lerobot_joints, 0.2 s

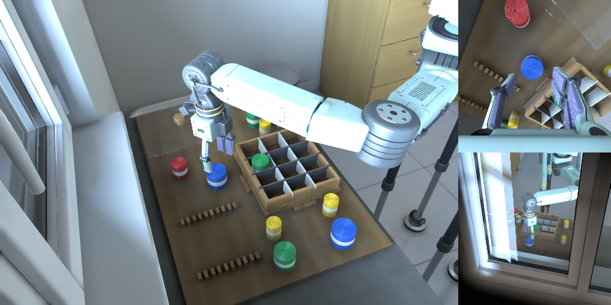R joints -33 99 84 87 81 96 0, 775 -105 110, -1 0 -100, -81 -58 1, 66. Torso joints 618. Base. Camera 950 540 781, -22 -68 -70, -93 37 -7
{"j1.pos": -33.4, "j2.pos": 98.5, "j3.pos": 84.3, "j4.pos": 87.3, "j5.pos": 81.3, "j6.pos": 96.3, "j7.pos": -0.4, "grip.pos": 55, "t1.pos": 618.1, "forward.pos": 0.0, "left.pos": 0.0, "turn_left.pos": 0.0}

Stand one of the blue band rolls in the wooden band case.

{"j1.pos": -32.8, "j2.pos": 98.2, "j3.pos": 85.0, "j4.pos": 86.4, "j5.pos": 82.3, "j6.pos": 95.7, "j7.pos": 0.7, "grip.pos": 55, "t1.pos": 618.1, "forward.pos": -0.2, "left.pos": 0.0, "turn_left.pos": 0.0}
